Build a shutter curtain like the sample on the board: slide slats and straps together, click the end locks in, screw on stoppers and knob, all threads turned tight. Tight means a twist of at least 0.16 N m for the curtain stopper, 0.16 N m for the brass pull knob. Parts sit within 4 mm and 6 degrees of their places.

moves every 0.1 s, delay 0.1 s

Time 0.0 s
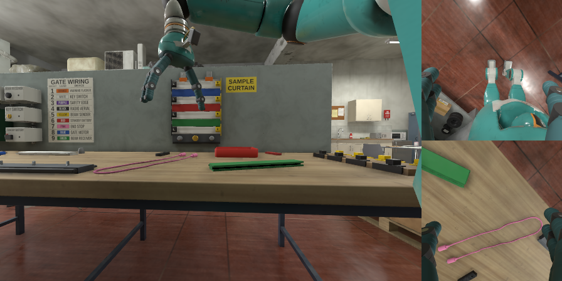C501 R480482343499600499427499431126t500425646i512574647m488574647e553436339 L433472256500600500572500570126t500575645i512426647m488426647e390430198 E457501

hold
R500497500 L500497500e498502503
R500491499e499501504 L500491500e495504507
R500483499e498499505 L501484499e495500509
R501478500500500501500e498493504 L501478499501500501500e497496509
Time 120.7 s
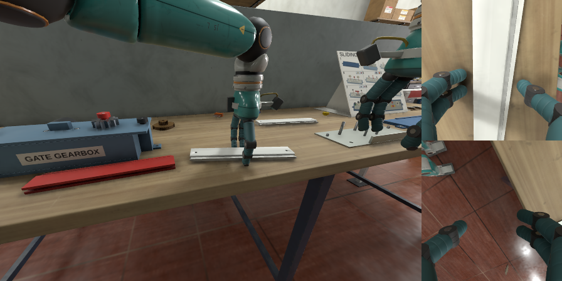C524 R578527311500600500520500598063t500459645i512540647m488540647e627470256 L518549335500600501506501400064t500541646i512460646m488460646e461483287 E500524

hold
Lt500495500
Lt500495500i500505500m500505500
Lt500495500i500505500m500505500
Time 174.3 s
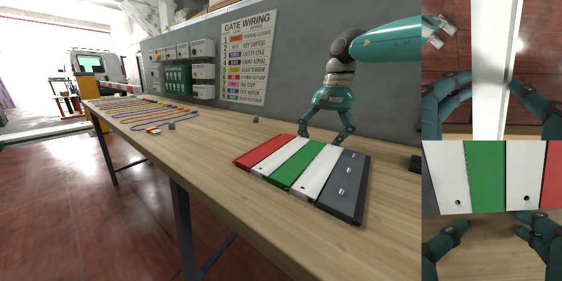C524 R583547354500600500431500573060t500461645i512537646m488538647e595489281 L415527300500600500430500571042t500530645i512471646m488470646e368467243 E500524

R513477500500498500500t500505500i500495500m500495500 L531508500e509508519
R520478493500496500500t500505500m500495500 L539510500
R529477486500494500500t500505500i500495500m500495500 L545510499
R535477481500493500500t500505500i500495500m500495500e529494482 L547510498500501500500
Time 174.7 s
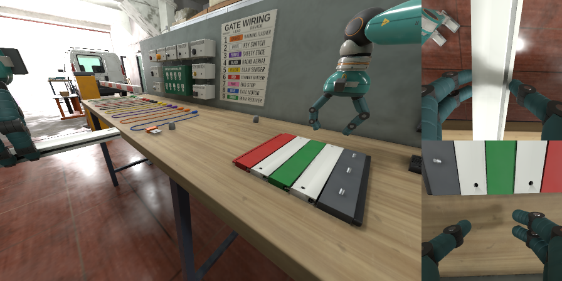C524 R593535350500600500426500568048t500467646i512532646m488532647e602484278 L434532300500600500430500571042t500530645i512471646m488470646e374472254 E500524

R536478480500493500500t500505500i500495500m500495500 L547511498
R532480481500493500500t500507499i500495500m500495499 L547512499
R524485486500494500500t500502500i500498500m500498500 L547512499
R516490491500496501500 L547511499501501499500
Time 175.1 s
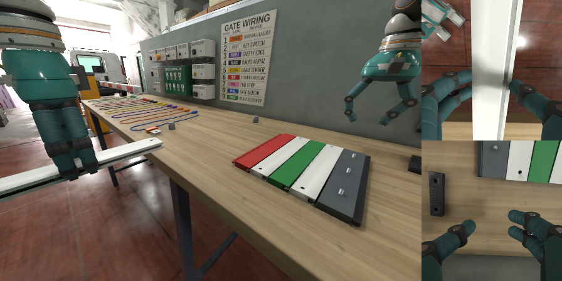C524 R605528343500600501421500561038t500472645i512527646m488528646e613481271 L452536300499600500431500572042t500530645i512471646m488470646e386480268 E500524

R507496496 L546512499
R502499499 L546512499
R500500500 L544511499500500500500
L539509499
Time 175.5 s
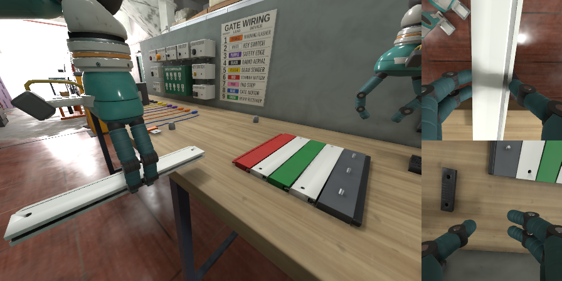C524 R607527342500600500420500560039t500471646i512527646m488528647e614480269 L472542300500600501431499572042t500530645i512471646m488470646e401486278 E500524

L528506499
L518504500
L509502500
hold
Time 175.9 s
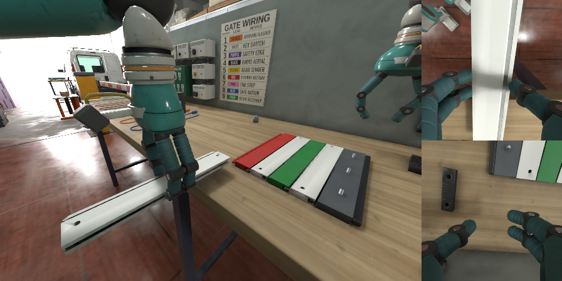C524 R607527342500600500420500560039t500471646i512527646m488528647e614480269 L482544300500600501431499572042t500530645i512471646m488470646e410488282 E500524

hold
hold
L498505504499500502500
L497509508498500504500
L499510507498500503500
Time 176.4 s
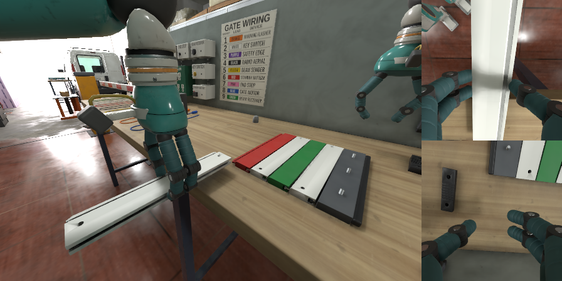C524 R607527342500600500420500560039t500471646i512527646m488528647e614480270 L481546302497600499431498572042t500530645i512471646m488470646e411489282 E500524

L502508506
L505505505
L506502505
L504500504
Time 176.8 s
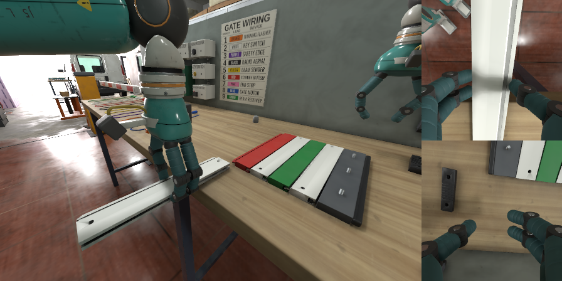C524 R607527342500600500420500560039t500471646i512527646m488528647e614480269 L482548304496600498431499572042t500530645i512471646m488470646e414490283 E500524

hold
hold
hold
L502500502
L505500504
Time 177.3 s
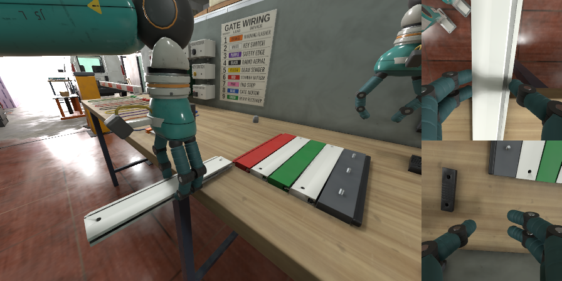C524 R607527342500600500420500560039t500471646i512527646m488528647e614480269 L483548304496600499431498572042t500530645i512471646m488470646e414490283 E500524

L508500507
L509499508
L510499509
L509500509
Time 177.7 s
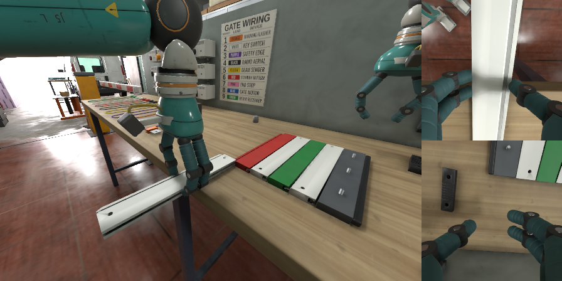C524 R607527342500600500420500560039t500471646i512527646m488528647e614480269 L487548308496600498431498572042t500530645i512471646m488470646e419490285 E500524

L506500506
L502500502500500500500
hold
hold
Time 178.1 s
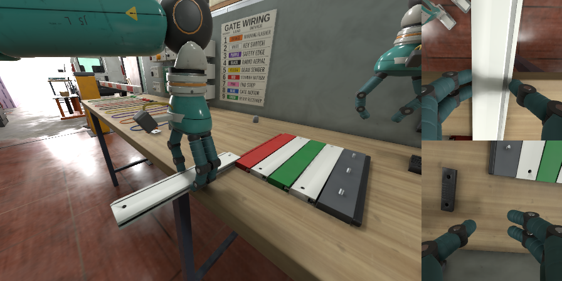C524 R607527342500600500420500560039t500471646i512527646m488528647e614480269 L488548310496600498431498572042t500530645i512471646m488470646e421490286 E500524

L506500505499500499500
L513501512
L518501516500500499500
L519501517
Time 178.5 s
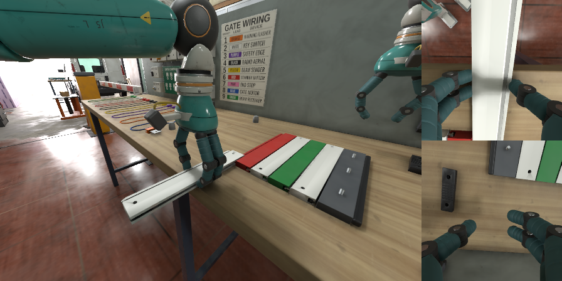C524 R607527342500600500420500560039t500471646i512527646m488528647e614480269 L493549314497600497431500572042t500530645i512471646m488470646e426490287 E500524

L519501517
L519501517
L516501515
L513501512
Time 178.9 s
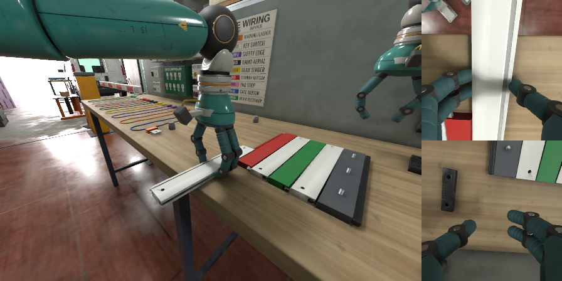C524 R607527342500600500420500560039t500471646i512527646m488528647e614480270 L501549322497600498431500572042t500530645i512471646m488470646e437489288 E500524

L507501506
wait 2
L500499500t500479493i500516496m500516496
L500498500t500493498i500505499m500505499
Lt500501500i500499500m500499500
